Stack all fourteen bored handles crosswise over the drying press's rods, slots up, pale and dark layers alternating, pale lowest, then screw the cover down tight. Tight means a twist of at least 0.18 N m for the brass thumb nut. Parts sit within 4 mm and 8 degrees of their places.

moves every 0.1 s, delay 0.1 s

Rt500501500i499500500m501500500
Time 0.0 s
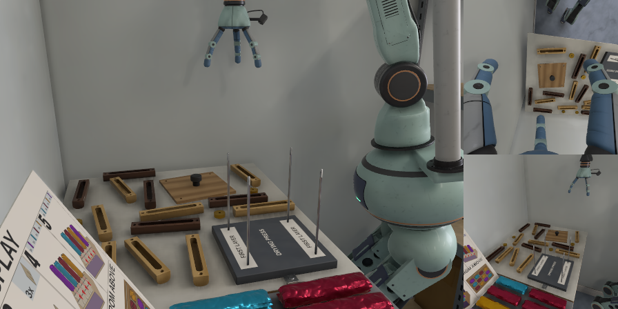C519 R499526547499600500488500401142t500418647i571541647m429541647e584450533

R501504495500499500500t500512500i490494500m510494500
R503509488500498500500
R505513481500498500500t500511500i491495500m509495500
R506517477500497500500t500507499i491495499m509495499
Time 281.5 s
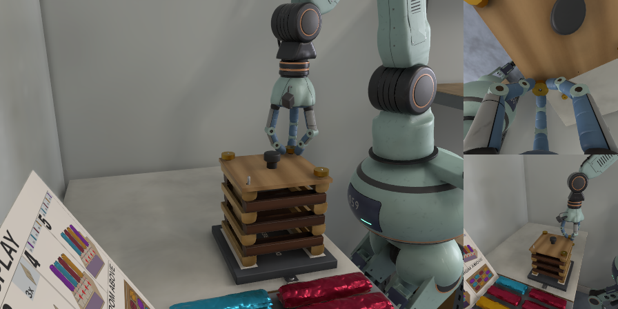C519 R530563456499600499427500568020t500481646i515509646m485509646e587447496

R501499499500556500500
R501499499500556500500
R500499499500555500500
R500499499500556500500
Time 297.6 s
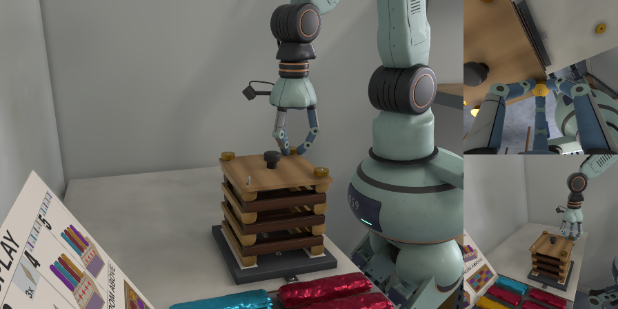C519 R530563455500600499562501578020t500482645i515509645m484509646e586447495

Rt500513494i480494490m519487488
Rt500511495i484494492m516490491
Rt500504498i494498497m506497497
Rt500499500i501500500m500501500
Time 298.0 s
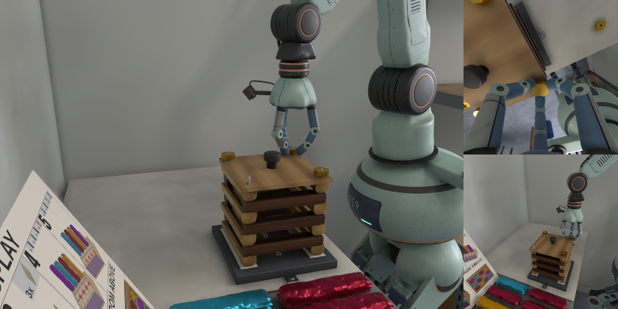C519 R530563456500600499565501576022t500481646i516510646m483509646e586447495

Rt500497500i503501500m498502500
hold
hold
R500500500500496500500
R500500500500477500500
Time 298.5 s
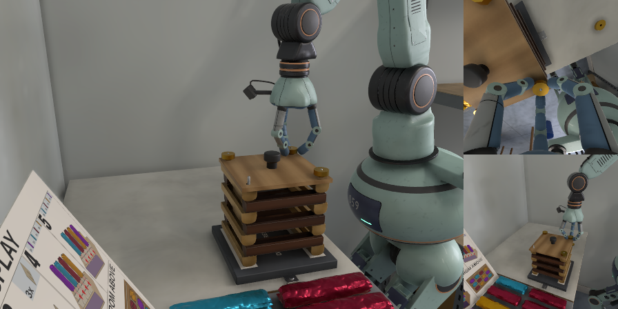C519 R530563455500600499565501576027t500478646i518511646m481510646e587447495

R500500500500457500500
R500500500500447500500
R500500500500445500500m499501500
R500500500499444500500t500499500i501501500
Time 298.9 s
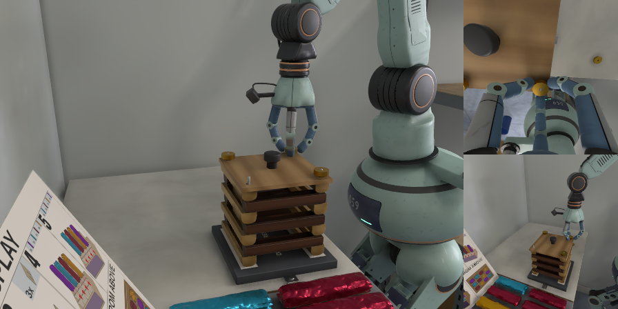C519 R530563455500600500507500600027t500478646i518511646m481511646e586447495

R500500500499445500500
R500500500500445500500
R500500500500445500500t500499500
R500500500500445500500i501500501
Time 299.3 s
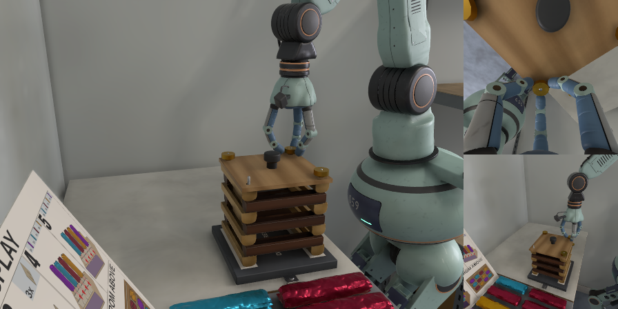C519 R530563455500600499431500572029t500478646i519512646m480511646e587447495

R500500500500445500500
R500500500500445500500t500499501i501500501
R500500500499445500500m499501500
R500500500499446500500
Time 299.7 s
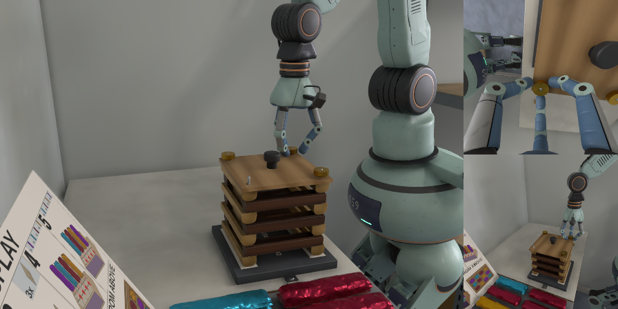C519 R530563455500600500400500498031t500476646i520512647m480511646e586447495

R500500500500445500500
R500500500500445501500
R500500500500445501500
R500500500500445500500
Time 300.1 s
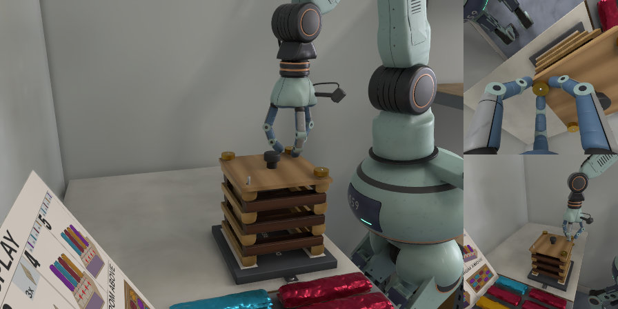C519 R530563455499600499433499425032t500476647i520512647m479512646e587447496

R500500500500445500500
R500500500500446500500
R500500500500444500500
R500500500500444500500
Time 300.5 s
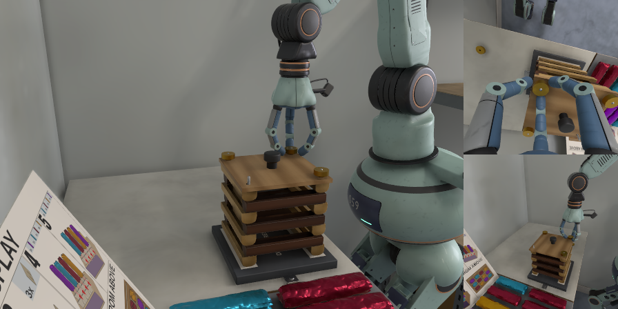C519 R530563455500600499509499400032t500476647i520512647m479512646e587447496

R500500500500444501500
R500500500500445501500
R500500500500446500500
R500500500500444500500
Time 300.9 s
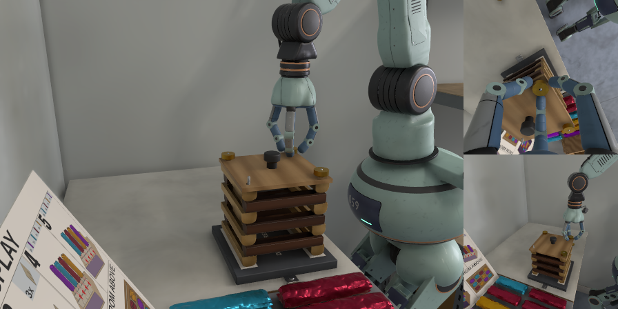C519 R530563455499600499573500432032t500476647i520512647m479512646e587447496

R500500500500449500500
R500500500500468500500
R500500500500489500500
hold
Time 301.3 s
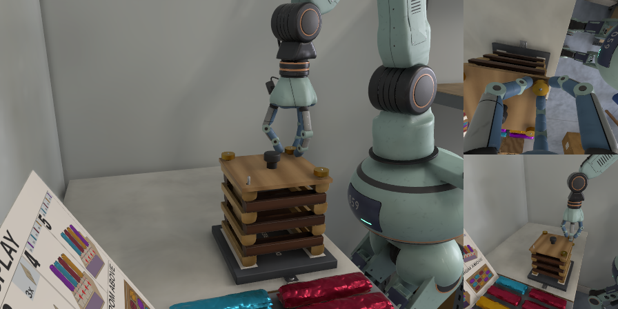C519 R530563455500600499600500495032t500476647i520512647m479512646e587447495

hold
R500500500500500500500t500506500i495497500m504498501
hold
Rt500506500m504498500
Rt500501499i499500499m505497499
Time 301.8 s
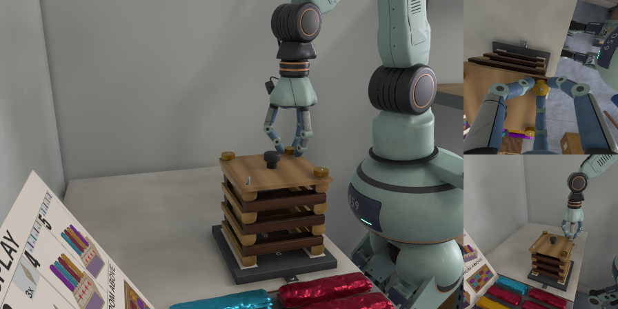C519 R530563455500600499600500496025t500480647i518510647m482511647e587447495

Rt500510495i488493494m511493494
Rt500518491i478487487m520488488
Rt500517492i479488488
Rt500517492i480488488
R500500499500505500500
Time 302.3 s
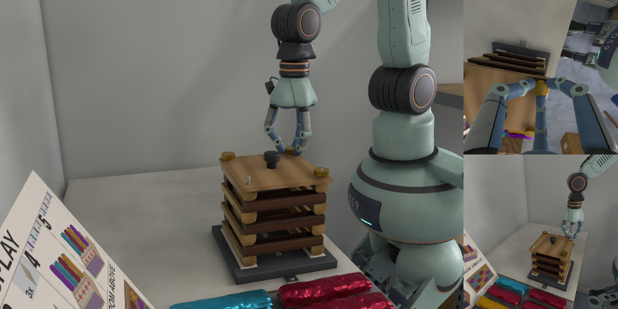C519 R530563456500600499600500496021t500482646i516510646m484510646e586447495

R500500499500523500500
R500500500500541500500i480488488
R500500500500549500500
R500500500500552500500t500518491i478487486m519487488
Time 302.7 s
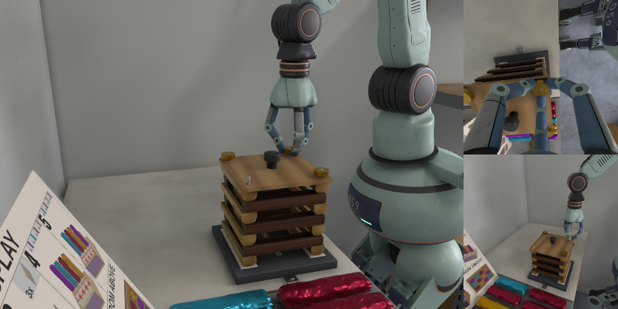C519 R530563455500600499593500465021t500482646i516509646m485510646e586447495

R500500500500552500500t500520490i475486484m521485486
R500499500500553500500t500522488i473484481m524484483
R500499500500552500500t500523487i472484480m525483482
R500500500500551500500
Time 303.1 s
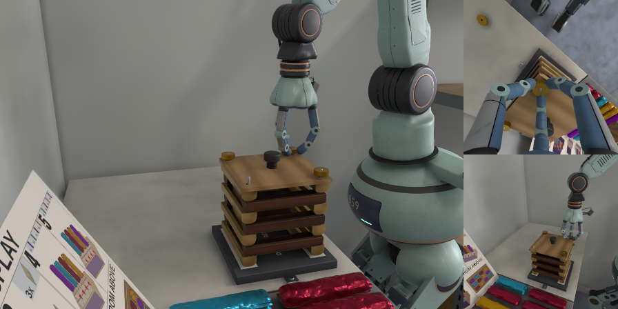C519 R530563455499600499541500409020t500482646i516509646m485510646e587447496

R500499500500552499500
R500499500500552499500
R500499500500552500500
R500499500500551500500
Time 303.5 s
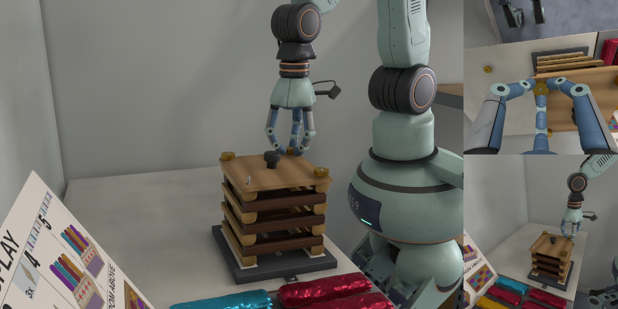C519 R530563455500600500458500409020t500482646i515510646m485510646e586447495

R500499500500552500500t500521489i476484483m522484485
R500499500500552500500t500523487i473482480m524483482
R500499500500552500500t500517491i479486487m518486488
R500499500500552500500t500516492i480488488m516486490
